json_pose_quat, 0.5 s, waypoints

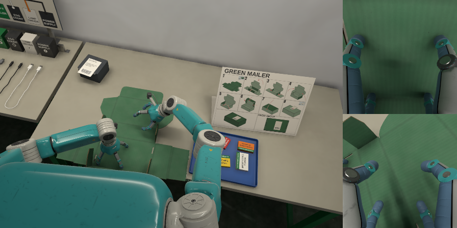R 578 -77 910, 12 66 -74, 21 -75 -63, 88, tips 0 -51 123, 50 0 123, 0 51 123, -51 0 123. L 399 42 863, 0 0 -100, 67 -75 0, 126, tips 0 72 123, 73 0 123, 0 -73 123, -73 0 123. Base. Camera -133 -191 1983, 57 -1 -82, 7 -100 6
{"right": {"position": [0.578, -0.077, 0.910], "rotation": [0.348, -0.929, -0.078, -0.093], "gripper": 0.088, "thumb": [0.000, -0.051, 0.123], "index": [0.050, 0.000, 0.123], "middle": [0.000, 0.051, 0.123], "ring": [-0.051, 0.000, 0.123]}, "left": {"position": [0.399, 0.042, 0.863], "rotation": [0.001, 0.934, 0.357, 0.000], "gripper": 0.126, "thumb": [0.000, 0.072, 0.123], "index": [0.073, 0.000, 0.123], "middle": [0.000, -0.073, 0.123], "ring": [-0.073, 0.000, 0.123]}, "base": [0.000, 0.000, 0.000]}

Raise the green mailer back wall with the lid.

{"right": {"position": [0.548, -0.086, 0.918], "rotation": [0.373, -0.917, -0.043, -0.135], "index": [0.051, 0.000, 0.123], "middle": [0.000, 0.050, 0.123]}, "left": {"position": [0.397, 0.043, 0.852], "rotation": [-0.002, 0.931, 0.364, 0.000], "gripper": 0.117, "thumb": [0.000, 0.072, 0.124], "index": [0.071, 0.000, 0.124], "middle": [0.000, -0.069, 0.125], "ring": [-0.071, 0.000, 0.124]}}
